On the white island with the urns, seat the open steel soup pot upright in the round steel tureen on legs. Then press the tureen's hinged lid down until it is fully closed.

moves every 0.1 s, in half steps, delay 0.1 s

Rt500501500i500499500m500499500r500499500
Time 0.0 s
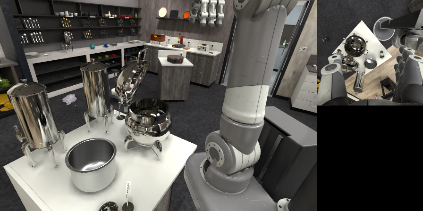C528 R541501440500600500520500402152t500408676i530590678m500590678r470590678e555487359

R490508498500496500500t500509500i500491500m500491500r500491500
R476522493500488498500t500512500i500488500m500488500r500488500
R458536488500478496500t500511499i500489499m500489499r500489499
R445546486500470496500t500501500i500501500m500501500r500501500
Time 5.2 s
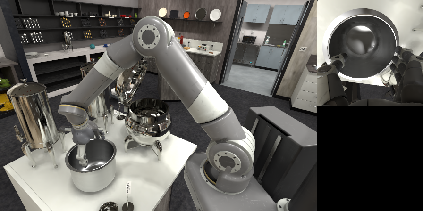C528 R426648409503597526510474596130t500422676i530576678m500576678r470576678e498514380

R500570502
R500556502
R500538500500500500500
R502518498
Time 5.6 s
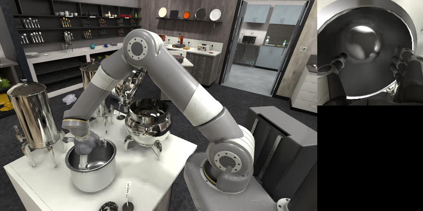C528 R426662409503597526510474596130t500422676i530576678m500576678r470576678e491522382

hold
R500500500
hold
hold
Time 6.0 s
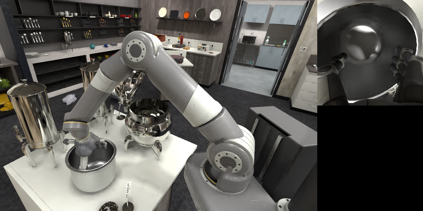C528 R426664409503597526510474596130t500422676i530576678m500576678r470576678e489524382

Rt500493498i500507498m500507498r500507498
Rt500479494i500521494m500521494r500521494
Rt500468487i500533487m500533487r500533487
Rt500467483i500530486m500530486
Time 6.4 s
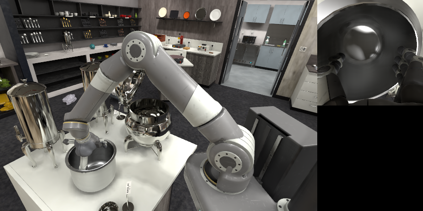C528 R426664409503597526510474596152t500411673i530588675m500589675r470585676e489524382

Rm500520490r500526488
Ri500523489m500520489r500527487
Rt500468480i500528486m500525486r500532484
Rt500463476i500532483m500529483r500536480
Rt500459472i500536480m500533480r500541477
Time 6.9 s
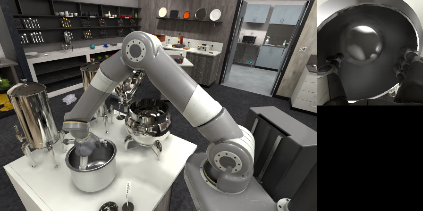C528 R426664409503597526510474596152t500412674i530589675m500593673r470586676e489524382

Rt500454466i500540476m500537476r500545472
Rt500451463i500545470m500541473r500549468
R500498500t500447459i500549466m500544469r500553464
Rt500444458i500554457m500547465r500557457
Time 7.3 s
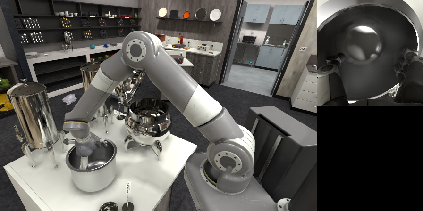C528 R426664409502597526510474596152t500416675i530590676m500594673r470587677e490523382

R500488502t500442457i500557449m500548461r500562446
R500468502t500441458i500557446m500549456r500563442
R498436500t500441458i500557445m500550453r500561443
R500408498t500437456i500554448m500549453r500558446
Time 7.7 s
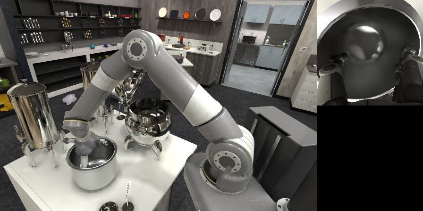C528 R426661410503597525510475596152t500424678i530596677m500600674r470592678e491522382

R506392498t500435456i500551450m500546455e551448488
R510388498502496500500i500549452m500544456r500554448e559446487
R518388501502490500500t500435458i500547453m500543458r500553449
R530390497500486500500t500434456i500546455m500541459r500552450
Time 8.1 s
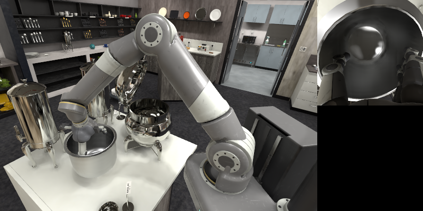C528 R427640409502597526508474596152t500429680i530600674m500604672r470597675e501511379

R546396496500480500500t500432455r500550451
R560404499500472500500t500431455i500543456m500538461r500549452
R570416501502468498500i500542458m500538462r500548453
R574428499502466498500i500541459m500536464r500548454
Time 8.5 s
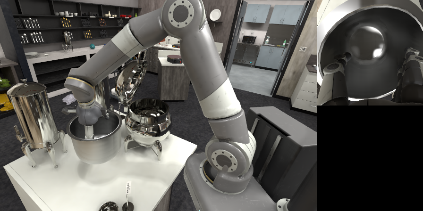C528 R436619409497597526493474596150t500431680i530602673m500605671r470599675e519498373

R574442497500464500500i500540460m500536464r500547455
R574452499500464500500t500431455i500539461m500534466r500546456
R574458499502464498500t500431454i500536464m500533467r500546456
R574462499502464498500t500431454i500538462m500532468r500545457
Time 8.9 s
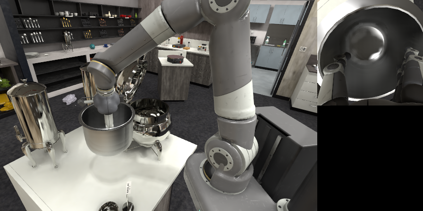C528 R452606409490597524466474590151t500430680i530601674m500605672r470598676e539490362

R572466499500466500500i500534465m500530469r500545457
R572466499500466500500t500431454i500537463m500529470r500544458
R572466501500466498500i500532467m500528471r500544459
R572464501500466498500i500535465m500527472r500543460
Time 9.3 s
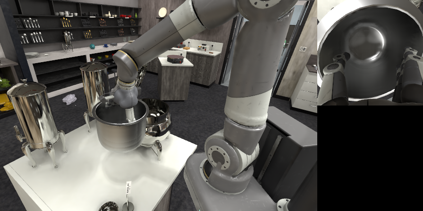C528 R468600409484596521441473577152t500428680i530600675m500603673r470596677e554487348

R574466503500464498500t500434454i500532467m500527472r500543460
R574466507502464500500i500537464m500527472r500543461e544506448
R575464517500466500500t500435453i500533467m500528471r500542461e538506458
R577464527500466498500i500538464m500528471r500542462e531506473
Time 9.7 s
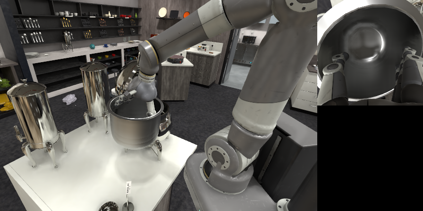C528 R484593409478596516422473556152t500424680i530598676m500601675r470594678e565488336

R576466545500466498500t500436454i500534466m500529470r500541462e518502493
R573468569500470498500t500437455i500539463m500530470r500541463
R560474589500478498500i500535466m500530470r500539464
R544482600500486498500i500540463m500530470r500541463
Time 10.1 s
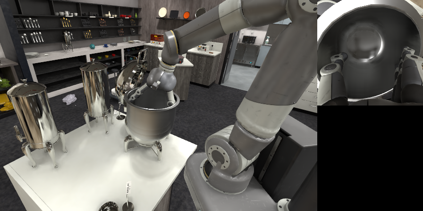C528 R500586419475596509410473533152t500421679i530595677m500599676r470592679e569488334

R527488607500494498500t500440456i500535466m500530470r500539464
R515492609t500441455i500540462m500531469r500542461
R511494609502500500500t500441456i500536466m500531470r500539464
R509494609i500541462m500530470r500543461
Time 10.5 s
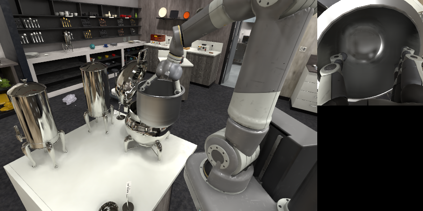C528 R507584442475597506407474526152t500420678i530594678m500598676r470591680e559487350

R508494602t500440456i500536465m500530470r500540463
R508494594i500541462m500530470r500543461
R507494576i500537465m500530470r500540463
R504494554i500541462m500530471r500543461
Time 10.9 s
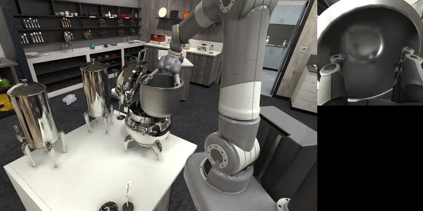C528 R508584465475597506407474526152t500422678i530594678m500598677r470590680e549489368

R503494530i500537465m500530470r500540463
R502492508502502500500i500541462m500530470r500543461
Ri500537465m500530470r500540463
Rt500438456i500541462m500531470r500543461
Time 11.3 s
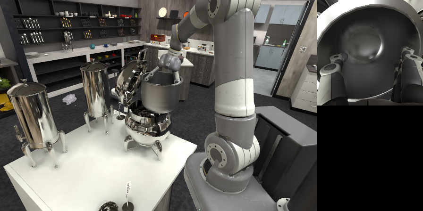C528 R509584473475597507407474526151t500422678i530594678m500597677r470590680e545491375

Ri500537465m500531470r500540463
Ri500541462m500531470r500543461
Ri500537464m500531470r500540463
Ri500541462m500531471r500543461
